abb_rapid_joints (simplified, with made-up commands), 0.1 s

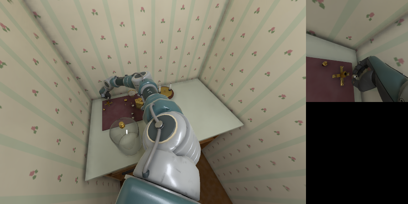R joints 60 57 -81 46 95 -29 -22, 627 -542 58, 1 -15 -99, 100 5 0, 11, tips 15 33 124, 24 60 125, 6 59 125, -10 43 56, -22 42 51. Torso joints 815. Base. Head -73 49. Camera 77 -81 694, 20 -63 -75, -95 -30 0
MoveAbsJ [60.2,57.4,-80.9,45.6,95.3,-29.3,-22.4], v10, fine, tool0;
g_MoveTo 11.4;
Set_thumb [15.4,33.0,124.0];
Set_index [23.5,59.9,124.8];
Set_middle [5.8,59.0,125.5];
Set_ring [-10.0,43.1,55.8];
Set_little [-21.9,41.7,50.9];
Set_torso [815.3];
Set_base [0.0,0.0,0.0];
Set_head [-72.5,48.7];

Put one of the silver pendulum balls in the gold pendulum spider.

MoveAbsJ [60.3,54.9,-78.9,42.2,98.0,-30.9,-28.6], v150, fine, tool0;
g_MoveTo 0.0;
Set_thumb [14.7,40.0,122.0];
Set_index [23.2,55.8,124.0];
Set_middle [5.8,54.0,122.5];
Set_ring [-10.2,43.4,55.7];
Set_little [-21.5,41.7,50.8];
